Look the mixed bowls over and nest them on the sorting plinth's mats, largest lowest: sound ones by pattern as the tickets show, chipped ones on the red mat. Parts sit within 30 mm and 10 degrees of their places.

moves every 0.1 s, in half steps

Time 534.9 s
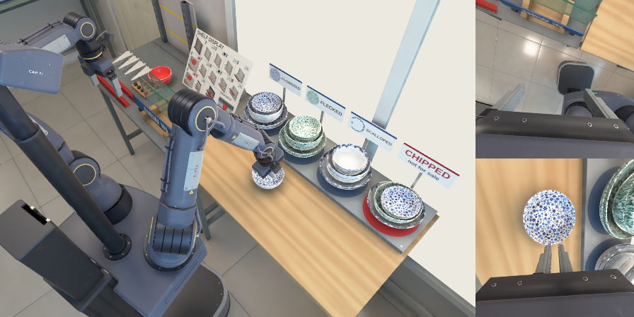C550 R519746432523595520572470563013e467628393 L379677479500600500583500444110e332621416

R396526499
R400524498
R414520497
R443512498
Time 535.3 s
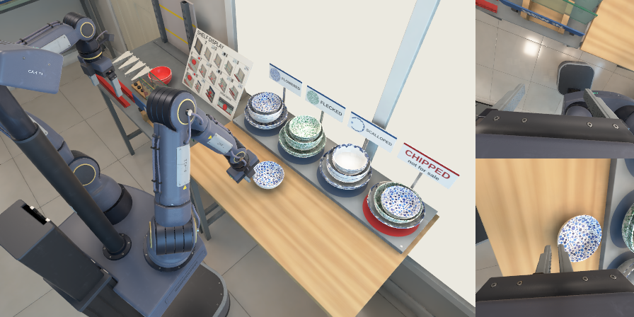C550 R499751432523595520572470563013e455627396 L378677479500600500583500444110e332621416

R469508498498500502500
R489502498
hold
hold
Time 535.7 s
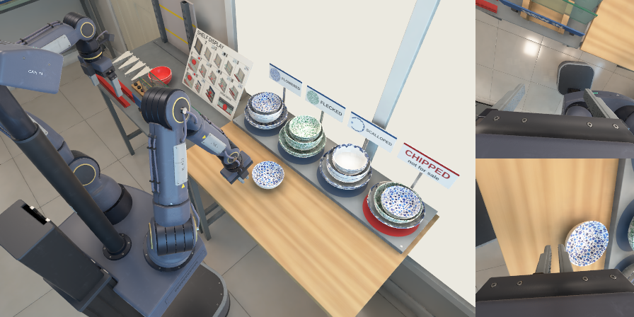C550 R494752432522596519572471563013e452627396 L378677479500600500583500444110e332621416

R518498499
R536500497
R545510500
R545520502
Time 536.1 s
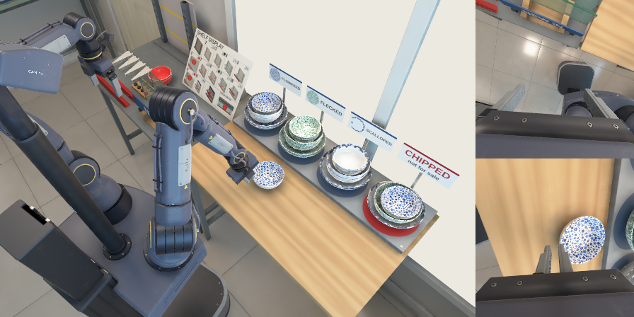C550 R501753432522596519572471563013e458628397 L378677479500600500583500444110e332621416

R533528504
R519532505
R509528504
R505520503
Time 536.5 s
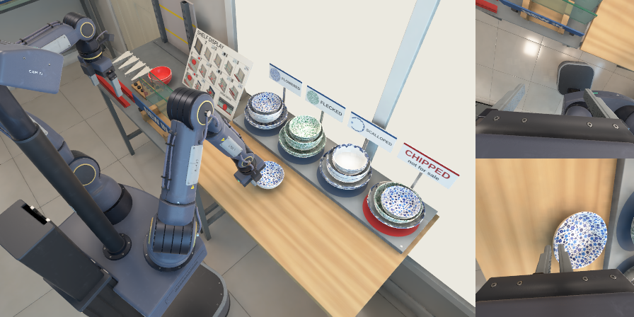C550 R506759434522596519572471563013e466633401 L378677479500600500583500444110e332621416

R502510502
R502504500
hold
hold
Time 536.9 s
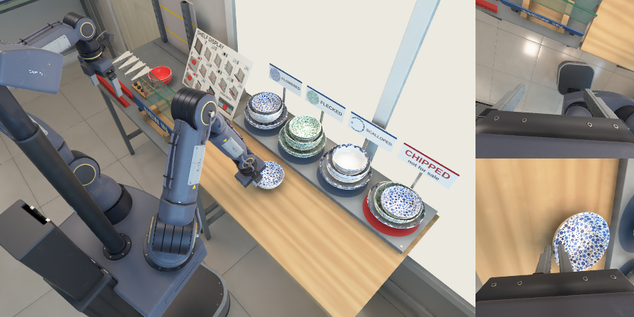C550 R506761434522596519572471563013e468634402 L378677479500600500583500444110e332621416

R500498498502500500488
hold
hold
hold
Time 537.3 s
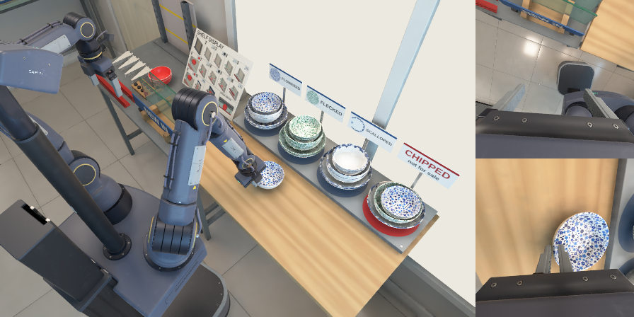C550 R506761434522595520572470563011e468634401 L378677479500600500583500444110e332621416

hold
hold
hold
R500490498502500498500
R500478498503500495500
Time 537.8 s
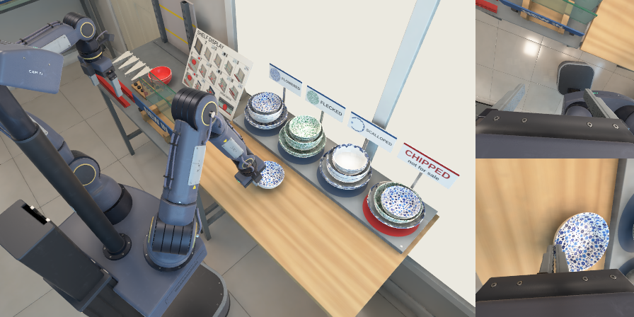C550 R506761434522595520572470563004e468634401 L379677479500600500583500444110e332621416

R500460498
R500448498
R500450498502500498500
R500458498
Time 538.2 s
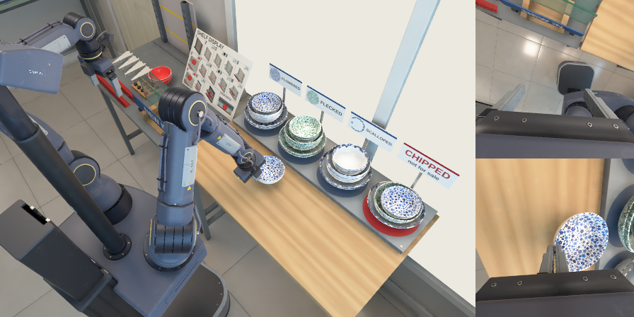C550 R506751434524595521571468563004e461628396 L378677479500600500583500444110e332621416

R500476498e482492491
Re492498499
hold
hold
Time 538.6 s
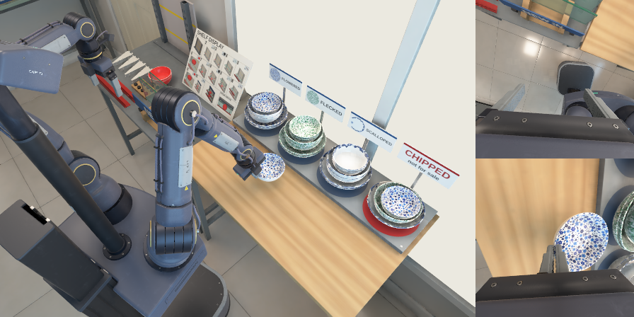C550 R506749434524595521571468563004e459627395 L378677479500600500583500444110e332621416

R501478504
R501460514502498500500
R501448540502494500500e467494498
R506448566502492500500e466506514
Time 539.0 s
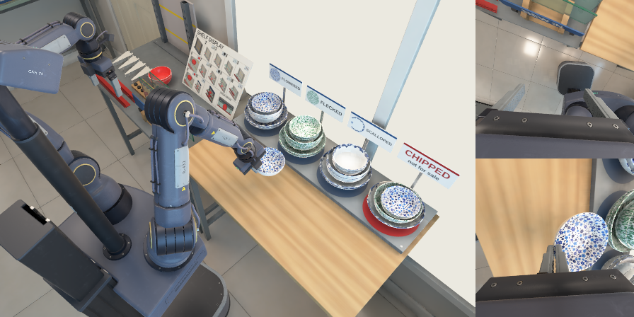C550 R507742438523595522570468564004e454626394 L378677479500600500583500444110e332621416

R508452586500490498500e476514527
R507458592500488498500e492520532
R507464596502486500500e501524536
R510468598502486500500
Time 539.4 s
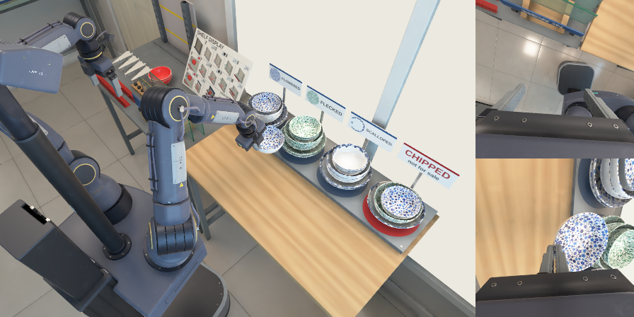C550 R508733458521595523564468570004e451630400 L378677479500600500583500444110e332621416

R510472600502484500500
R508474600502484500500
R510472602504484499500
R510474600504484499500
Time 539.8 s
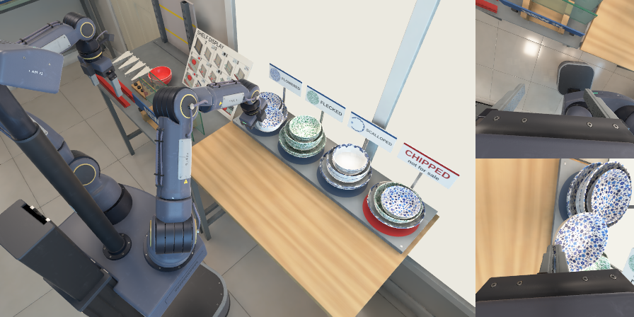C550 R510728480518595525555469577004e455638410 L378677479500600500583500444110e332621416

R510480602502486500500e524562555
R510488602502486500500
R508502598502488498500
R508516588504490497500
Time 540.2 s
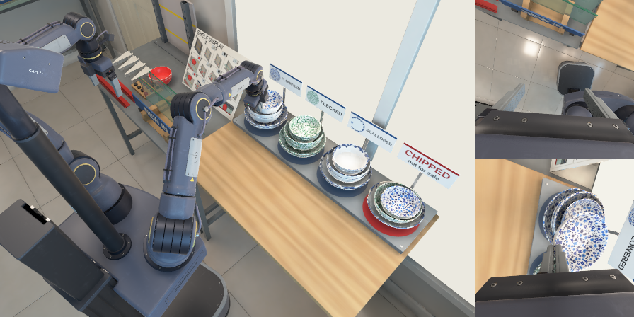C550 R512726502515595526547470583004e462653422 L378677479500600500583500444110e332621416

R505534562504492499500
R504544536
R503540514
R501528504
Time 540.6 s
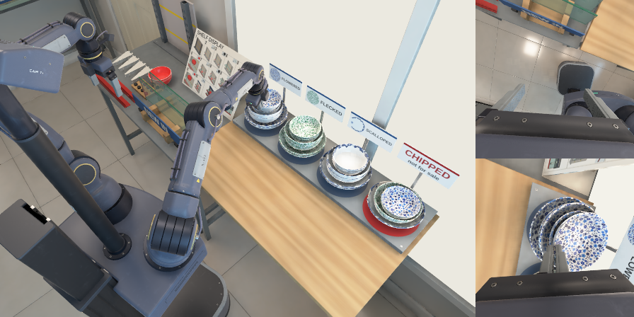C550 R513735512514595528544469584004e467666428 L378677479500600500583500444110e332621416

R500514498
R500506498500500500510
R500500498500500500509
R502500498
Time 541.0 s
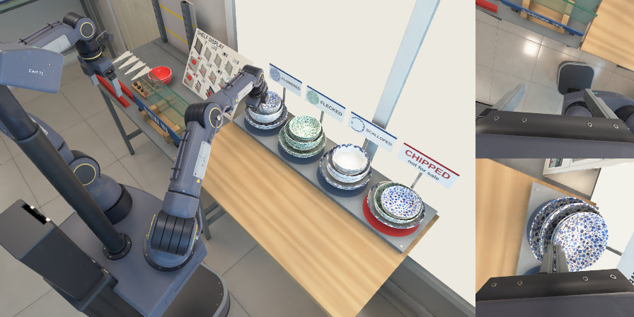C550 R513738512514595527544469584004e467667428 L378677479500600500583500444110e332621416

hold
hold
hold
hold
hold
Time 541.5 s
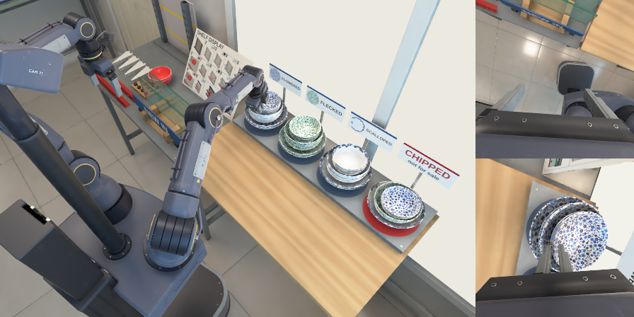C550 R513738512514595528544469584013e467667428 L378677479500600500583500444110e332621416

R497482492
R494464487500500500540
R484442477500500500540
R476430468500500500540e467440476
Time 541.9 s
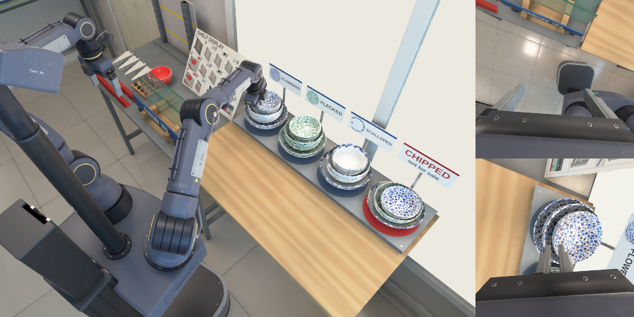C550 R511729509514595528544469584018e465661426 L378677479500600500583500444110e332621416

R455428455500500500540
R441444446500500500535
R434460441
R437472442
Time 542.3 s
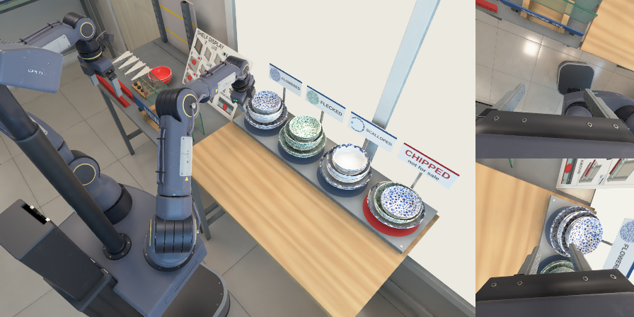C550 R498718498515595529544468584053e453644416 L378677479500600500583500444110e332621416

R451484454
R466490470
R485494482
hold
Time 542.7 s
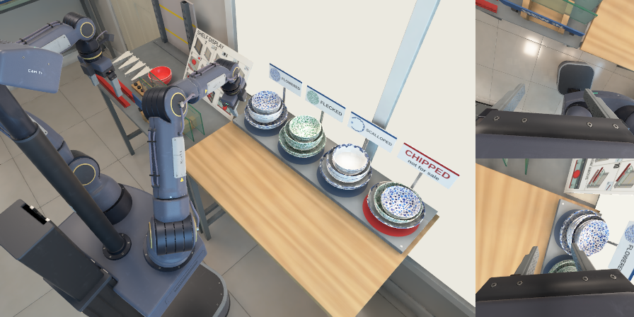C550 R492716492515595528544468584060e448637410 L378677479500600500583500444110e332621416

hold
R500500498
hold
R500498498
hold
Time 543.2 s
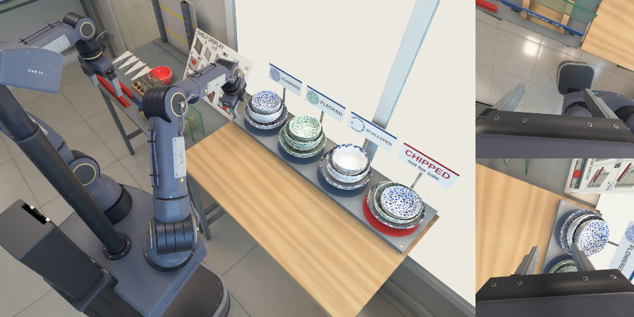C550 R492716493515595528544468584060e448637410 L378677479500600500583500444110e332621416

hold
hold
hold
hold
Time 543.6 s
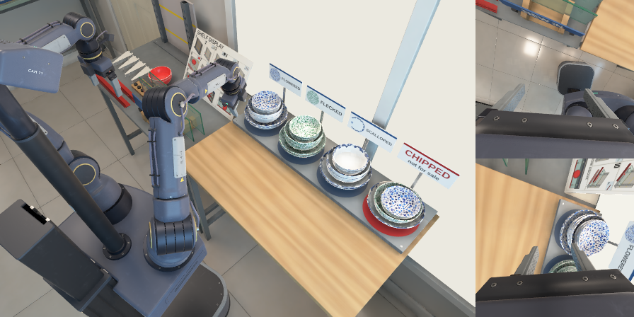C550 R492716493515595528544468584060e448637410 L378677479500600500583500444110e332621416

hold
hold
hold
hold
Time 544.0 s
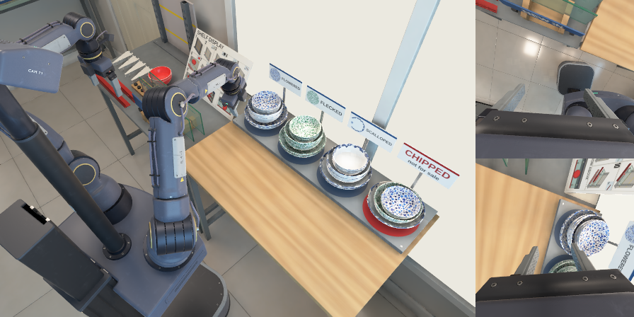C550 R492716493515595528544468584060e448637410 L378677479500600500583500444110e332621416

done
